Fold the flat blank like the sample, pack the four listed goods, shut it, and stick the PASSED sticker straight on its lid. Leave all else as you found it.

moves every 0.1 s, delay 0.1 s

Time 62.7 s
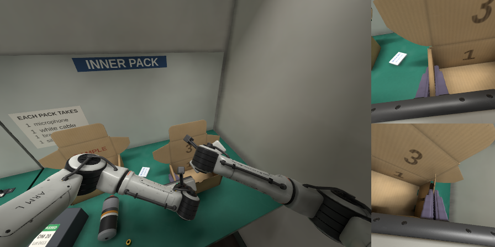C532 R528612356521568570578446530002e580579280 L481642348471557577593500536009e432573302

R536493514498496524500
R535486516499497524500
R536483520500498521500
R539485524501498518500
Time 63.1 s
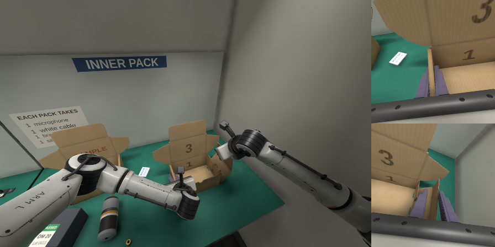C532 R545607363491573567591479535030e603578267 L481642348471557576593500536009e431573302

R541495526501499515500
R538508525501500512500
R525526520502500509500
R509539515502500509526e499513492
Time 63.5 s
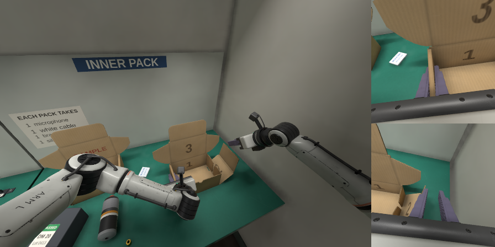C532 R561610374476569568593497536030e609578261 L480642348471557577593500536009e431573302

R491536510501501514500
R478526505499501520500
R476521499497501522500
R479519495496501523500
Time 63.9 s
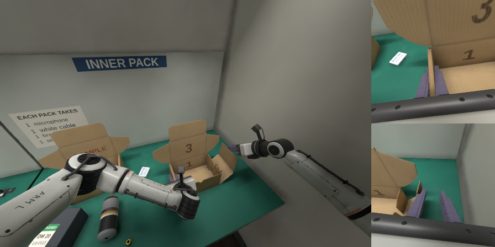C532 R555621377461562568592519535048e606583260 L481642348471557577593500536009e432573302

R480515492496502523500
R479510492495502523500
R475505490494501521500
R472502489495500516500
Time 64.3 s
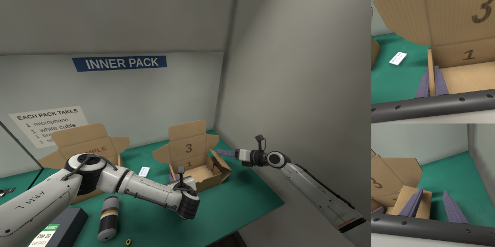C532 R546627373443549566580552530056e602591256 L480642348471557577593500536009e431573302

R468499488497499508500
R466499487499499499500
R465500487503500489500
R468501488506500482500
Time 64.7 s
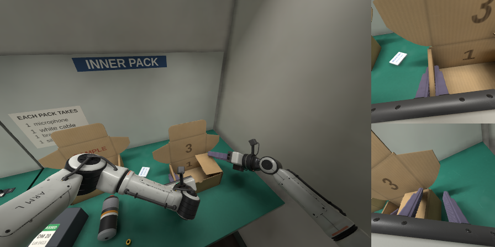C532 R530626367441548565577556529056e600595254 L480642348471557576593500536009e431573302

R480507492507499481500
R493513498507499483497
R500515500505500486500
R500513500504500489496
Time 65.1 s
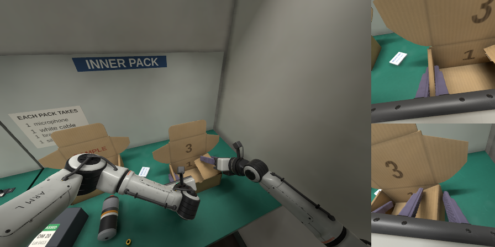C532 R525630365453554570588532534056e597597254 L480642348471557576593500536009e431573302

R500511500504500490500
R501512500503500490500
R502513501503500489489
R504512502504500488477
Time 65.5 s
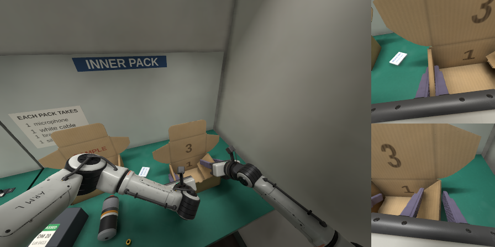C532 R526634365461556573592518535044e595599254 L480642348471557577593500536009e432573302

R504513502504500488500
R502515501503499490490
R506517503501499494500
R506518504499500498490
